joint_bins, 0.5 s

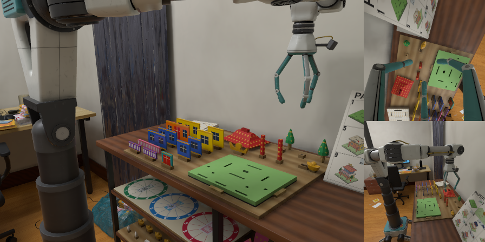R joints 95 45 -99 62 -85 87 32, 648 -324 241, -1 0 -100, -96 26 1, 78, tips 0 -44 200, 40 23 200, -40 23 200. Torso joints 461. Base. Camera -210 -776 432, 62 74 -26, 76 -65 -4

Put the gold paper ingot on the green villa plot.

99 124 128 100 126 101 104 70 128 136 128 119 123 128 136 123 128 128 128 128 128
